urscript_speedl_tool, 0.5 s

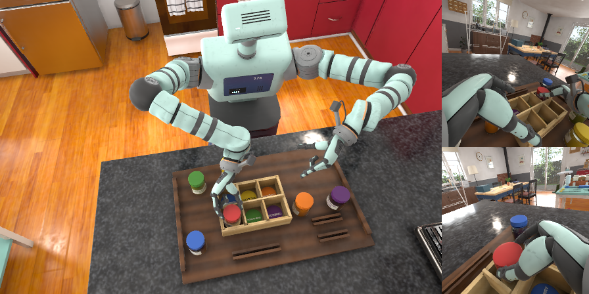R -13 764 288, 34 61 -72, -91 1 -42, 30, tips 12 9 105, 12 65 105, 5 38 52. L 191 673 396, -84 54 6, 7 0 100, 57, tips 13 10 104, 13 -85 105, 5 -36 63. Base. Camera 856, -4 83 56, 100 5 0

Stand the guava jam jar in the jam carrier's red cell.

speedl(in_tool([0.002, 0.000, -0.002, 0.00, 0.00, 0.00]), a=5) # right
rq_move(142) # right
set_thumb([-0.001, -0.030, 0.001]) # right
set_index([-0.002, 0.030, 0.002]) # right
set_middle([0.000, 0.000, 0.000]) # right
speedl(in_tool([0.011, 0.006, 0.022, 0.00, 0.00, 0.00]), a=5) # left
rq_move(122) # left
set_thumb([0.000, -0.015, 0.002]) # left
set_index([0.001, 0.009, 0.004]) # left
set_middle([0.000, 0.000, -0.002]) # left
set_base([0.000, 0.000, 0.000])
